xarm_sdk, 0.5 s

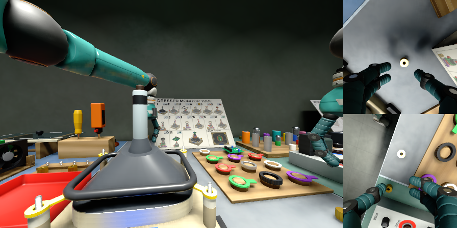R 356 -389 96, 0 0 -100, 90 43 0, 40, tips 0 -33 146, 12 24 147, -12 24 147. L 653 27 72, -1 1 -100, 74 -67 -1, 40, tips 0 34 146, 12 -23 147, -12 -23 147. Base. Head -7 2. Camera 183 -11 197, 99 -12 -4, -12 -99 0
right.set_servo_cartesian([356.4, -389.0, 95.7, -180.0, 0.1, 115.6])
right.set_gripper_position(269)
right.move_thumb(0.0, -32.7, 145.6)
right.move_index(11.5, 24.4, 146.7)
right.move_middle(-11.5, 24.1, 146.7)
left.set_servo_cartesian([652.6, 26.8, 72.3, -179.5, -0.1, 47.7])
left.set_gripper_position(271)
left.move_thumb(0.0, 34.1, 145.9)
left.move_index(11.5, -23.2, 147.0)
left.move_middle(-11.5, -23.2, 146.9)
base.move(0.0, 0.0, 0.0)
head.move(-6.9, 2.1)

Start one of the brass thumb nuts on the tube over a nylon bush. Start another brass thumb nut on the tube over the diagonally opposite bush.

right.set_servo_cartesian([344.5, -434.4, 73.3, -180.0, 0.1, 108.6])
right.set_gripper_position(182)
right.move_thumb(0.0, -23.7, 145.6)
right.move_index(11.5, 21.1, 146.7)
right.move_middle(-11.5, 21.1, 146.7)
left.set_servo_cartesian([660.3, 18.0, 57.8, -179.8, -0.3, 48.3])
left.set_gripper_position(175)
left.move_thumb(0.0, 21.7, 145.7)
left.move_index(11.5, -20.5, 147.0)
left.move_middle(-11.5, -20.9, 146.9)
base.move(0.0, -0.2, 0.0)
